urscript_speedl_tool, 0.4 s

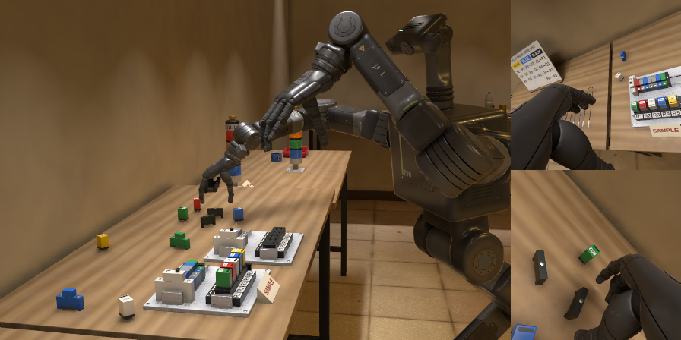R -135 443 1717, 0 100 0, -100 0 -1, 49, tips 15 3 124, 15 90 125, 7 44 74, -10 41 65, -22 39 60. L 71 164 1062, 0 100 0, 97 0 24, 96, tips 15 12 123, 21 -106 124, 4 -106 125, -13 -107 122, -28 -104 102. Base. Camera 502, -1 20 98, 100 3 0

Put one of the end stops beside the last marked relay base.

speedl(in_tool([0.013, 0.011, 0.062, 0.00, 0.00, -0.02]), a=5) # right
rq_move(155) # right
set_thumb([-0.001, 0.019, 0.000]) # right
set_index([0.000, -0.023, -0.001]) # right
set_middle([0.000, 0.000, 0.000]) # right
set_ring([0.000, 0.000, 0.000]) # right
set_little([0.000, 0.000, 0.000]) # right
speedl(in_tool([-0.001, 0.000, 0.000, 0.00, 0.00, 0.00]), a=5) # left
rq_move(0) # left
set_thumb([0.000, 0.000, 0.000]) # left
set_index([0.000, 0.000, 0.000]) # left
set_middle([0.000, 0.000, 0.000]) # left
set_ring([0.000, 0.000, 0.000]) # left
set_little([0.000, 0.000, 0.000]) # left
set_base([0.000, 0.000, 0.000])
